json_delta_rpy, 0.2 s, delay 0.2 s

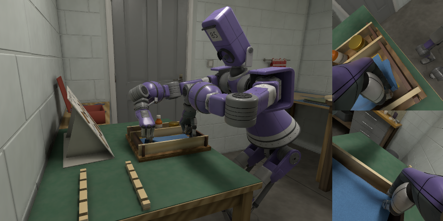R 572 99 57, 0 0 -100, -13 99 0, 0, tips 15 41 123, 17 54 124, 7 45 63, -10 43 56. L 367 88 49, -6 44 -90, -12 89 44, 0, tips 16 -41 123, 16 -54 124, 6 -45 63, -10 -43 56. Base. Camera 697 925 395, -23 -94 -23, -97 23 1

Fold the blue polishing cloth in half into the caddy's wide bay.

{}
